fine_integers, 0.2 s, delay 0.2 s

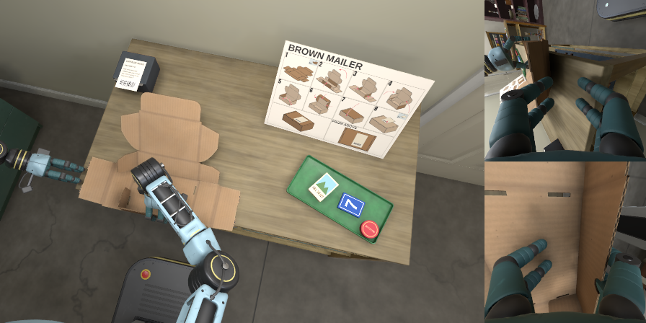R 418 -35 845, -26 -1 -96, -96 -1 26, 58, tips 19 -33 129, 19 41 131, -19 41 131, -19 -29 130. L 457 255 872, 2 -82 -57, 0 57 -82, 35, tips 19 25 131, 19 -26 131, -19 -25 131, -19 25 131. Base. Camera 342 -309 1840, 27 6 -96, 21 -98 0
41825,-3486,84472,20917,-20583,-2699,5826,1864,-3339,12947,1857,4107,13104,-1857,4087,13084,-1857,-2939,13025,45749,25461,87182,-151,27722,-14467,3477,1850,2538,13117,1857,-2559,13146,-1857,-2534,13116,-1857,2487,13119,0,0,0

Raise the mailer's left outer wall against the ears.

41705,-3659,83448,20721,-20448,-3052,6194,1864,-3939,13146,1857,3884,13108,-1857,3807,13090,-1857,-3885,13134,46046,23635,86649,-165,27732,-14470,4026,1850,2838,13117,1857,-2859,13146,-1857,-2835,13116,-1857,2787,13119,9,-5,2
